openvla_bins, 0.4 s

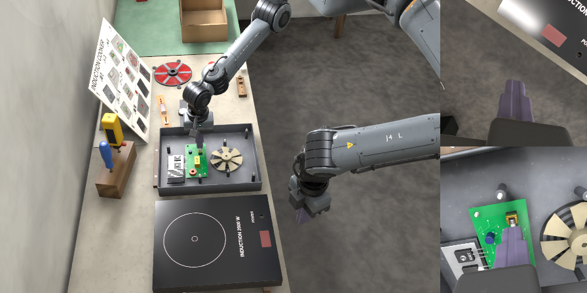R -69 -12 1468, 0 68 73, 100 -6 5, 0. L 202 172 1052, 0 68 73, -47 -64 60, 0. Base. Camera 1900, 0 -68 -73

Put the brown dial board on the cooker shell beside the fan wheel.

103 89 142 127 122 122 103 128 128 128 128 128 128 0 128 128 128
